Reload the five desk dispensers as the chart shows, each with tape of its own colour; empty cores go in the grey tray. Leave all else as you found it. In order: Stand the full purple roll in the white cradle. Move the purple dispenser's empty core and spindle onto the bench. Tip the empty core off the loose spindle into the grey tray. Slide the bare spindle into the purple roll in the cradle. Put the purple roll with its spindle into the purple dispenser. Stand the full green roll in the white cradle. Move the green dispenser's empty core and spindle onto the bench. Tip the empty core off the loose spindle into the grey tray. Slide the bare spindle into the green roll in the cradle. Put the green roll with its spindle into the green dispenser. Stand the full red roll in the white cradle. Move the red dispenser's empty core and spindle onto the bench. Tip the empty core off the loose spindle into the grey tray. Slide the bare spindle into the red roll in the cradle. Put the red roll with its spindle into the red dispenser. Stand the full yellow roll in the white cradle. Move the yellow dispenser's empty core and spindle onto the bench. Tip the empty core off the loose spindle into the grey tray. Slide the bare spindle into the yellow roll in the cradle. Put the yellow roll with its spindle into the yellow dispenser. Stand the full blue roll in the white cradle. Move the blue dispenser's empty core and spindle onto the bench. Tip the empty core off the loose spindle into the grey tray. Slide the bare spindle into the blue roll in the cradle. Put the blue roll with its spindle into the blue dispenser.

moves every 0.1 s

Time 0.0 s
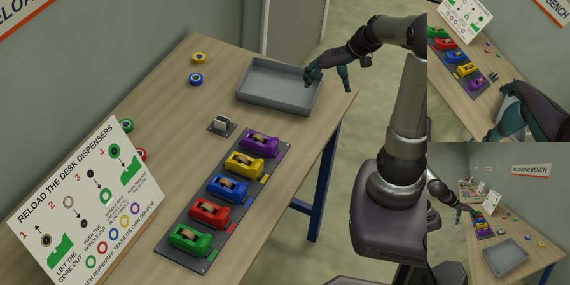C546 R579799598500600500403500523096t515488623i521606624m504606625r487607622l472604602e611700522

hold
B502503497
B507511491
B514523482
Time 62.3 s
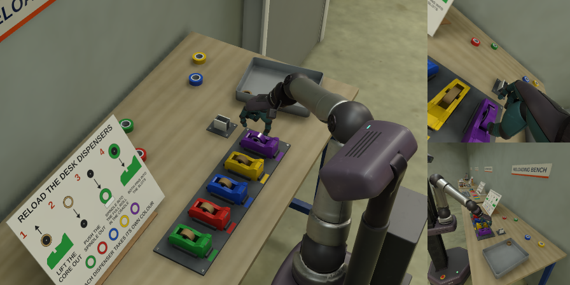C546 R527837595500600501414500551039t515510624i515584625m507544574r491540565l479539559e573748506

R438492513504499498500
R434497514505499498500
R433499513507498497500
R433499512508498497500
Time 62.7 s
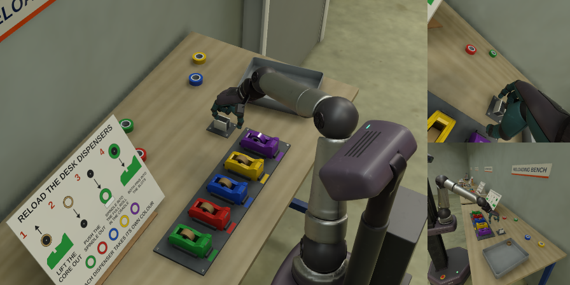C546 R504835600504600506413500549042t515508624i515586625m507544574r491540565l479539559e565750513

R433499512509498496500
R433500512510498496500
R433500512511497496500
R433499512511497496500
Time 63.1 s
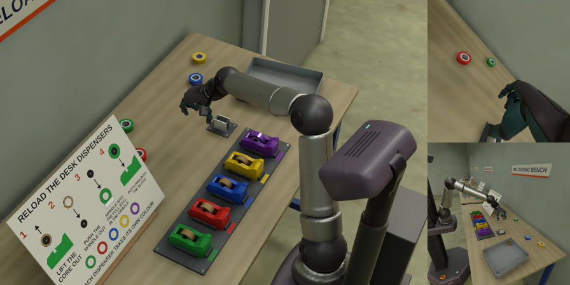C546 R481835605509598517412499547042t515507624i515586625m507544574r491540565l479539559e552754519

R433499512511497496500
R434500512511497495500
R434503512511497495500
R434507512512497495500
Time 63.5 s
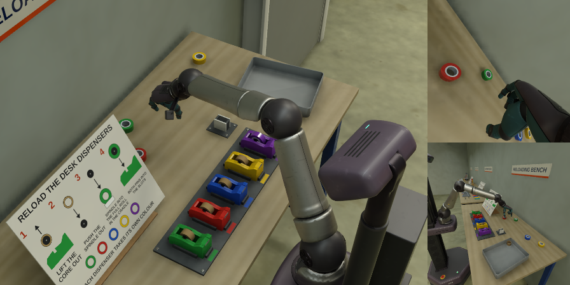C546 R458835610513595529410499543042t515507624i515586625m507544574r491540565l479539559e535762523

R435512512514497494500
R437516511515496494500
R441519510515496493500
R450520509513497494500
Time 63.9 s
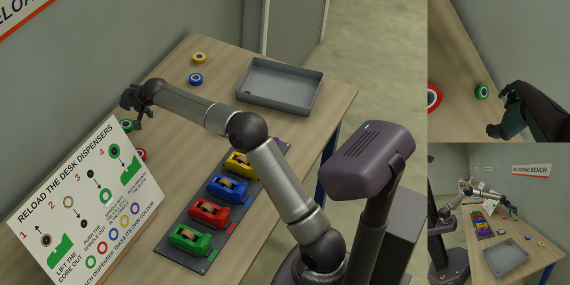C546 R435840615519587545408500539042t515507624i515586625m507544574r491540565l479539559e515775524

R463521507510498496500
R478521505507498498500
R490519503
R498514501
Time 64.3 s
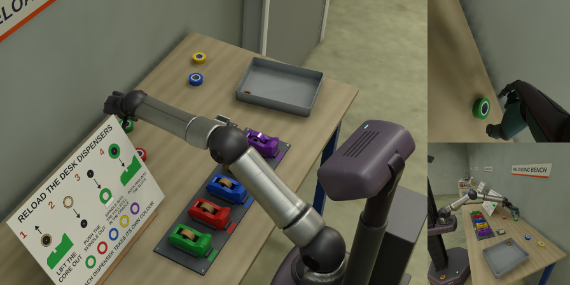C546 R425847617521582553407500537042t515507624i515586625m507544574r491540565l479539559e506786525

hold
R502502500500500500500
hold
hold
R501500500
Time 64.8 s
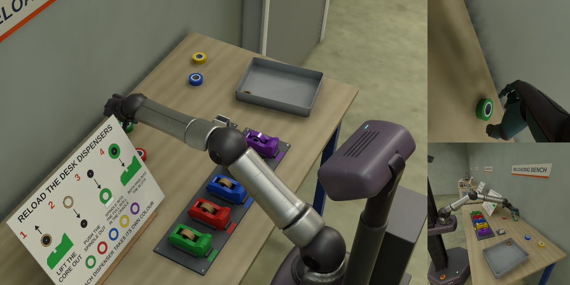C546 R425850618521582553407500537042t515507624i515586625m507544574r491540565l479539559e505786525

hold
hold
R502506498
R502512497t500502500i500499500
R502516496t500507500i500495500m500500499
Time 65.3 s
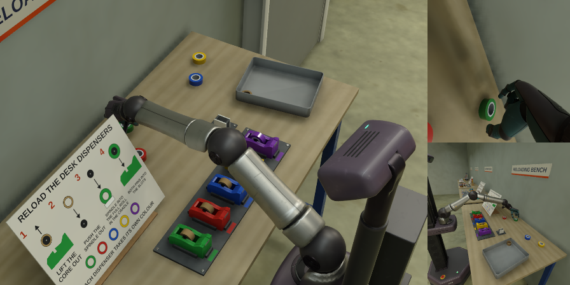C546 R425852617521582553407500537041t515508624i515586625m507544574r491540565l479539559e505786525

R501515498t500504500i500496500m499500500
R501512498t500506500i500495500
R501509499t500499500i499500500m500500501
Ri500501500
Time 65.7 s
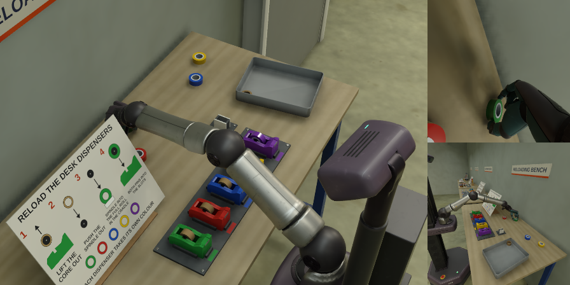C546 R425857617521582553407500537035t515513624i515581625m506544574r491540565l479539559e504787524

hold
hold
R501499500t500505500i500495500
hold
Ri500495500
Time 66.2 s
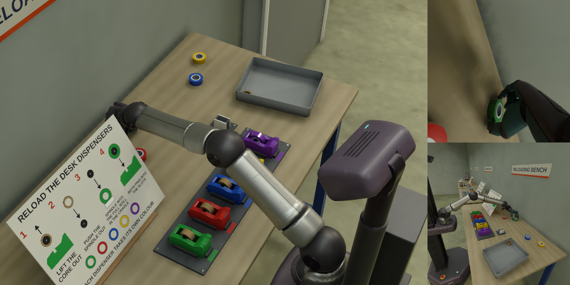C546 R425857617521582553407500537032t515514624i515579625m506544575r491540565l479539559e504788524

Rt500504500i500495500
Rt500499500i500498500
Rt500504500i501495500m500500499
Rt500510499i501490499m500500497r500501498l500500498
Rt501515498i502486498r500500497
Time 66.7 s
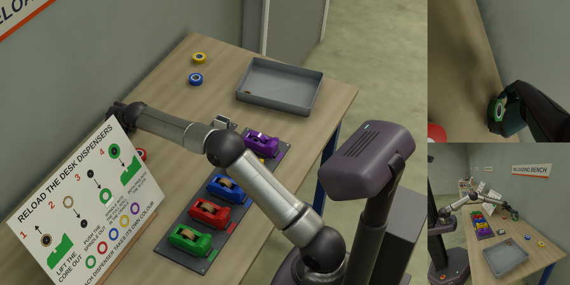C546 R425857617521582553407500537029t515516625i515576626m506544573r490540564l479539559e504788524

Ri501487498m500500497l501500497
Rt501516497i501485497m500500497r500500497
Rm500500497r500500497l501501498
Rm500500497l500500498
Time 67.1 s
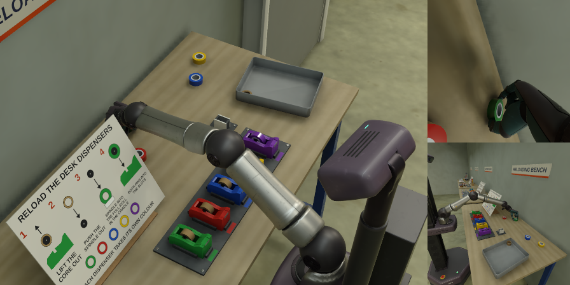C546 R425857617521582553407500537028t515517624i515576625m506544569r491540561l479540555e504788524

Rm500500497r499500497l500500498
hold
R501497500m500500497r500501497l500501498
R502485501
R504469502m500500497r500501498l500501498
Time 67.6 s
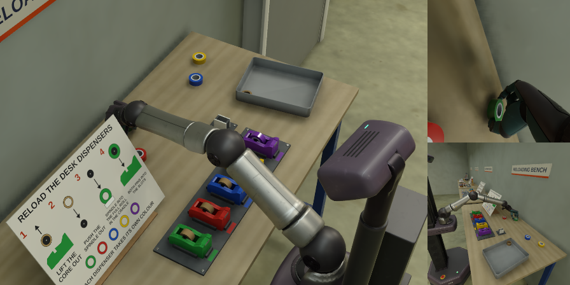C546 R425854617521582553407500537028t515517624i515576625m506544565r491541557l479541553e504787524

R509453507
R515447512
R523456520m500501499r500502499l500501499
R528473524
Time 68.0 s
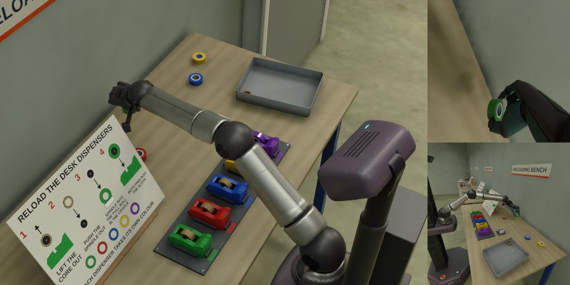C546 R429840621521582553407500537028t515517624i515576625m506544563r490541557l478541552e510782526

R526488522
R520496516
R511498508
hold
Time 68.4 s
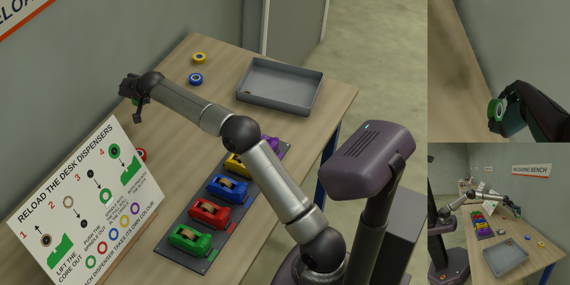C546 R437837627521582553407500537028t515517624i515576625m506545563r490543556l478542551e514781529

R502499500
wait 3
B499499500
B497494500
B491485500
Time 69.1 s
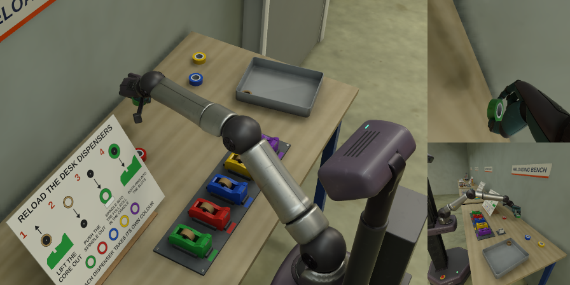C546 R437837627521582553407500537028t515517624i515576625m506545563r490543556l478542551e515781530

B484475500
B478465500
B473456500
B470449500
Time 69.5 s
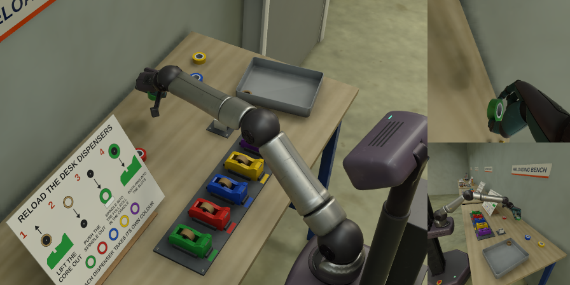C546 R452837635521582553407500537028t515517624i515576625m506545563r490543556l478542551e529780537

B467445500
B465443500
B465444501
B467446501
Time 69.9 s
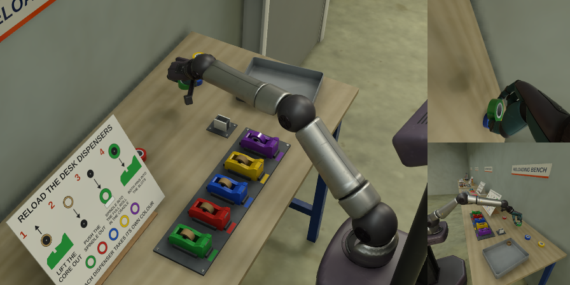C546 R476837648521582553407500537028t515517624i515576625m506545563r490543556l478542551e554781550

B470450500
B473456500
R500499499 B478464500
B484474500
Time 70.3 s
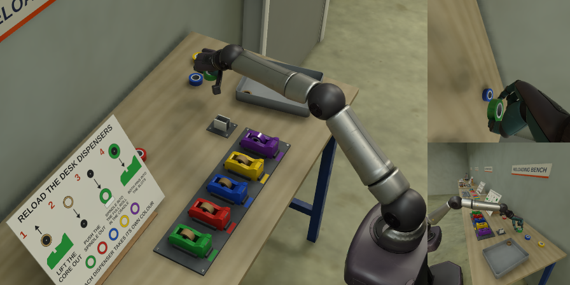C546 R496837659521582553407500537028t515517624i515576625m506545563r490543556l478542551e573781561

B490484500
hold
hold
hold
